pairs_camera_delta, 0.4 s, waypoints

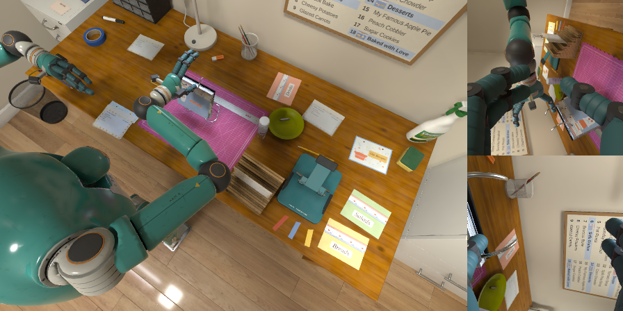R -145 -300 815, 52 -67 54, 13 -56 -82, 120, tips 0 -69 145, 12 68 147, -12 68 146. L -464 -216 720, 84 54 9, -27 27 92, 30, tips 0 24 145, 12 -23 147, -12 -23 146. Base. Camera 948, -1 -35 -94

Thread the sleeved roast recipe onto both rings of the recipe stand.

R: position x=+19 y=-3 z=+5 grip=+1 thumb thumb_x=+0 thumb_y=-1 thumb_z=-1 index index_x=+0 index_y=+0 index_z=+0 middle middle_x=+0 middle_y=+0 middle_z=+1 | L: position x=+0 y=-1 z=+0 grip=+1 thumb thumb_x=+0 thumb_y=-1 thumb_z=+0 index index_x=+0 index_y=+0 index_z=+0 middle middle_x=+0 middle_y=+0 middle_z=+0 | base forward=+0 left=+0 turn_left=+0.0
